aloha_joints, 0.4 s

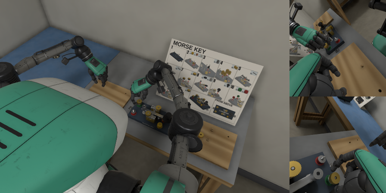R joints 84 -2 -87 38 118 -79 -87, 520 86 52, 0 0 -100, -52 85 0, 11, tips 1 28 125, 29 65 126, 7 45 69, -10 42 61, -22 41 56. L joints 86 61 -87 76 123 -79 -83, 502 301 93, 0 0 -100, 6 100 0, 15, tips 15 -25 124, 15 -68 126, 6 -43 74, -10 -40 66, -21 -39 59. Torso joints 285. Base. Camera -45 -220 849, 58 28 -77, 44 -90 1
[1.499, 1.061, -1.512, 1.331, 2.155, -1.373, -1.457, 0.16, 0.015, -0.025, 0.124, 0.015, -0.068, 0.126, 0.006, -0.043, 0.074, -0.010, -0.040, 0.066, -0.021, -0.039, 0.059, 1.462, -0.030, -1.526, 0.664, 2.062, -1.384, -1.520, 0.12, 0.001, 0.028, 0.125, 0.029, 0.065, 0.126, 0.007, 0.045, 0.069, -0.010, 0.042, 0.061, -0.022, 0.041, 0.056, 0.285, 0.000, 0.000, 0.000]

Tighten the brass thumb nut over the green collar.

[1.499, 1.060, -1.512, 1.330, 2.155, -1.373, -1.457, 0.16, 0.015, -0.025, 0.124, 0.015, -0.068, 0.126, 0.006, -0.043, 0.074, -0.010, -0.040, 0.065, -0.021, -0.039, 0.059, 1.462, -0.031, -1.526, 0.663, 2.062, -1.384, -1.521, 0.00, 0.007, 0.044, 0.123, 0.024, 0.050, 0.123, 0.007, 0.045, 0.069, -0.010, 0.042, 0.062, -0.021, 0.041, 0.056, 0.285, 0.000, 0.000, 0.000]
